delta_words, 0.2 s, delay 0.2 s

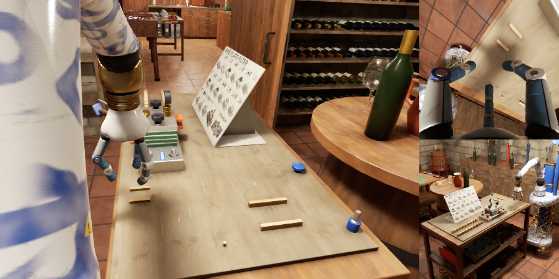R -153 344 517, -1 100 1, 93 0 37, 55, tips 0 -36 147, 31 18 147, -31 18 146. Base. Camera 479, 2 45 89, 100 -4 0

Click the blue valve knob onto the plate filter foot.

R right 2 away 1 tipaway 0i501501499m500500500 B500445499
